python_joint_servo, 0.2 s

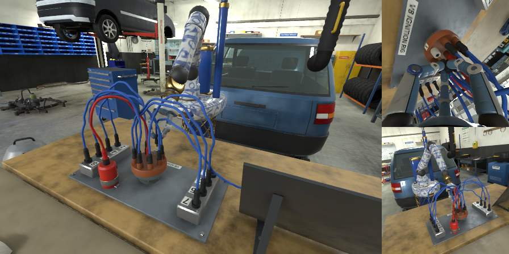R joints -38 35 -24 111 -29 2 53, 624 139 150, 61 -1 -79, 79 -2 61, 9, tips 0 -11 144, 13 5 145, -13 5 145. Torso joints 584. Base. Camera 1088 474 432, -84 -37 -39, -41 91 3
arm.servo_j([-0.661, 0.611, -0.410, 1.932, -0.510, 0.028, 0.923])
arm.gripper.move(0.009)
arm.move_thumb(0.000, -0.011, 0.144)
arm.move_index(0.013, 0.005, 0.145)
arm.move_middle(-0.013, 0.005, 0.145)
torso.move(0.584)
base.move(0.000, 0.000, 0.000)

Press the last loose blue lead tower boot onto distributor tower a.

arm.servo_j([-0.645, 0.620, -0.398, 1.936, -0.506, 0.007, 0.924])
arm.gripper.move(0.000)
arm.move_thumb(0.000, -0.009, 0.143)
arm.move_index(-0.008, 0.003, 0.134)
arm.move_middle(0.006, 0.000, 0.134)
